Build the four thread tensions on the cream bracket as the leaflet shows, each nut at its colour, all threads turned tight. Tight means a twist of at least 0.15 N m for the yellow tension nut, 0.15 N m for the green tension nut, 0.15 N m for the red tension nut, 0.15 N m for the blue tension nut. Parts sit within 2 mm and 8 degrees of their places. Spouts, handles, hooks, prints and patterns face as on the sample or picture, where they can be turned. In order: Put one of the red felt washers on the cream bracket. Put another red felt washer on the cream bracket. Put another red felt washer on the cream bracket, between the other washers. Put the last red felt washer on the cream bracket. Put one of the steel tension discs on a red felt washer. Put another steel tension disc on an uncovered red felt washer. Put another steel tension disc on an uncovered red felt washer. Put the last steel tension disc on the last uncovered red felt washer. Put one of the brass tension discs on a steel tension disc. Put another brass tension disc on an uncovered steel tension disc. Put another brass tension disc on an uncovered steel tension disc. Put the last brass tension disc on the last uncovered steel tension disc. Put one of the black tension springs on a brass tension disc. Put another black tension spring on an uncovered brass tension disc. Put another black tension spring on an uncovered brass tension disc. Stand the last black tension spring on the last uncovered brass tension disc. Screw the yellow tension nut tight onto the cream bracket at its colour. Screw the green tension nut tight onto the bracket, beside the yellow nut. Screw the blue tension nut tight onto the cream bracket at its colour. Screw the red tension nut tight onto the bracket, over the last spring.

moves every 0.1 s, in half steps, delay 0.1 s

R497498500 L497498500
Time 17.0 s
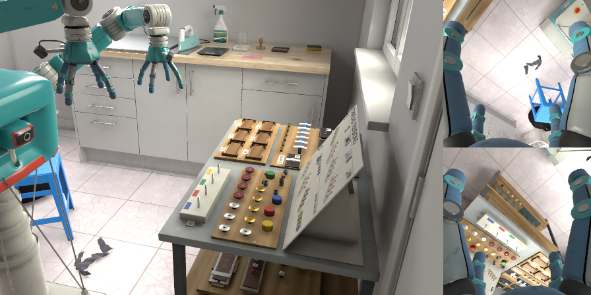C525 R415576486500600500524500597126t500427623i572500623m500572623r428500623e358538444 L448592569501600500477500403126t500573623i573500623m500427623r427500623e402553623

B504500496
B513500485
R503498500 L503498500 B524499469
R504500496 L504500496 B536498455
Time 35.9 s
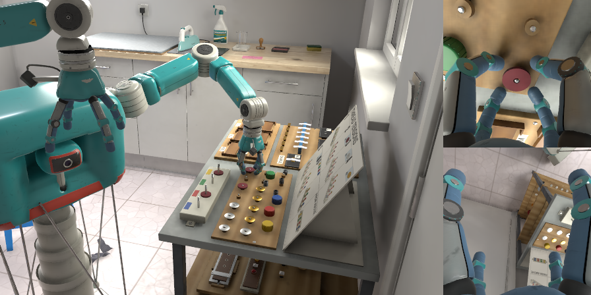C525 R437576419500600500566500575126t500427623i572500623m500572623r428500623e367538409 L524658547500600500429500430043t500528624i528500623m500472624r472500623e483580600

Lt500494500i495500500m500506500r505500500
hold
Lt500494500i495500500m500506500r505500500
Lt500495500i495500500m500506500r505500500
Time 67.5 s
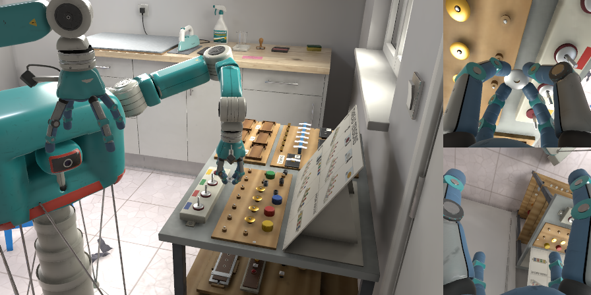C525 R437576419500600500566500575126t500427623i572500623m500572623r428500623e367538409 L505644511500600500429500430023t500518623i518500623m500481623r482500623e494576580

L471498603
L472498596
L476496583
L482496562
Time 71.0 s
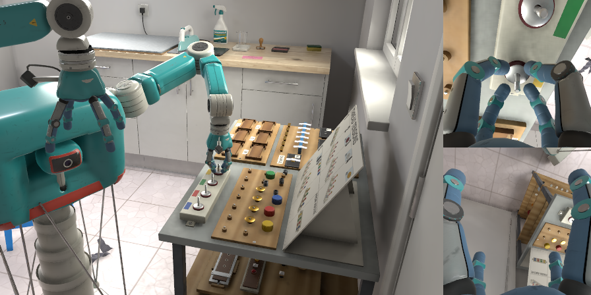C525 R437576419500600500566500575126t500427623i572500623m500572623r428500623e367538409 L498650537500600500428500430030t500522623i522500623m500478623r478500623e479578604

L532450480500506500500t500504500m500497500r496500500
L562460462500506500500m500498500
L580486448500506500500e549492437
L586510443500506500500i501500500
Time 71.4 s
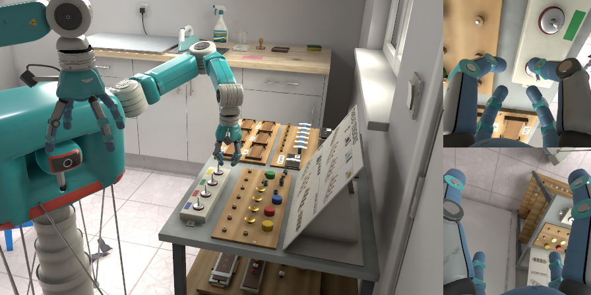C525 R437576419500600500566500575126t500427623i572500623m500572623r428500623e367538409 L509643529499600500425500433037t500525623i525500623m500475623r475500623e485577596

L588518445
L585524448500504500500
L569538457499506499500
L549552469499506499500
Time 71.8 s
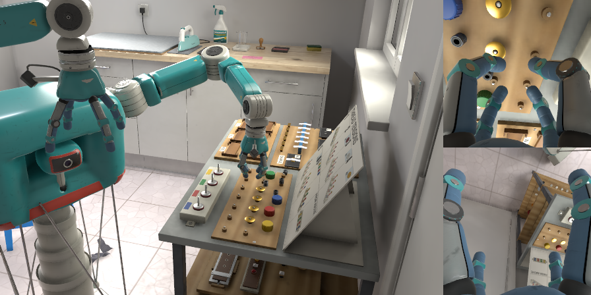C525 R437576419500600500566500575126t500427623i572500623m500572623r428500623e367538409 L527650518499600500423499436037t500525623i526500623m500475623r475500623e495579580

L526550486500506497500
L508538497
L499518501499502499500
hold
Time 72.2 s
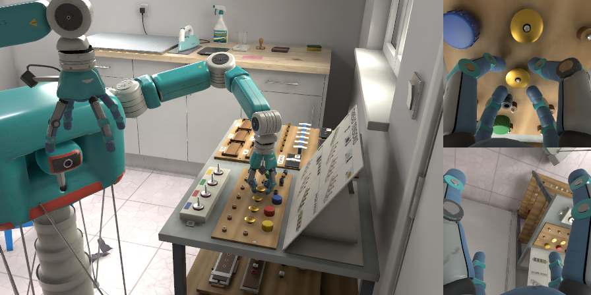C525 R437576419500600500566500575126t500427623i572500623m500572623r428500623e367538409 L531658516500600500421500439037t500525623i526500623m500475623r475500623e498583575

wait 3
Lt500496500i496500500m500504500r504500500
Lt500495500i495500500m500505500r505500500
L499496501t500495500m500505500r505500500
Lt500495500i495500500m500505500r505500500
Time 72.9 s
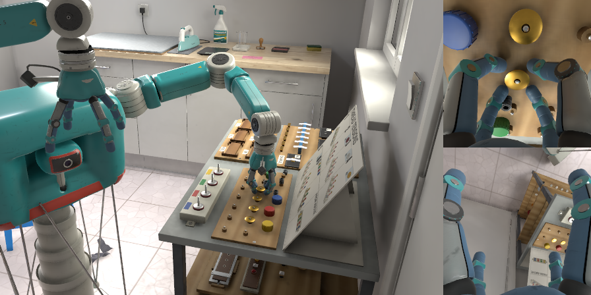C525 R437576419500600500566500575126t500427623i572500623m500572623r428500623e367538409 L531658516500600500421500439031t500522623i523500623m500478623r478500623e498582576

Lt500499500i499500500m500501500r501500500
L500494500t500496499i494500498m500506498r506500498
L500488500
L497478500
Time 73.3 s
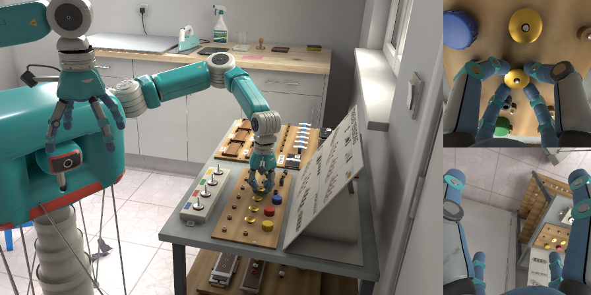C525 R437576419500600500566500575126t500427623i572500623m500572623r428500623e367538409 L531658516500600500421500439024t500519623i519500623m500481623r481500623e498582576

L497468500500498500500
L493458502500496500500e493480505
L475448504500496500500
L449446505500496500500
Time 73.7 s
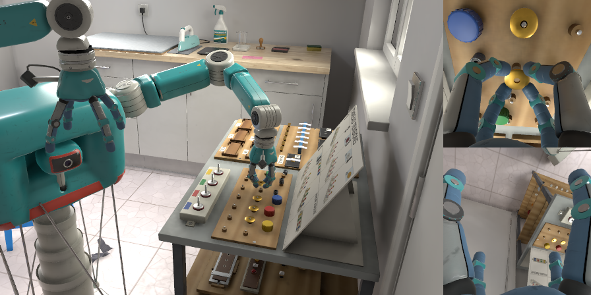C525 R437576419500600500566500575126t500427623i572500623m500572623r428500623e367538409 L530650516500600500422500438023t500518623i519500622m500481623r482500623e496578578

L427464509500494500500
L411484511501494501500
L406494512501494501500
L409496512500494500500
